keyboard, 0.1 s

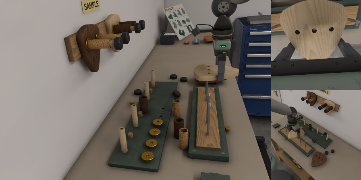R 276 311 770, 0 100 0, 25 0 97, 108. Base. Camera 482, -4 42 91, 100 9 0

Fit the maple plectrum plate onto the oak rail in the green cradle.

> d4 w18 x10
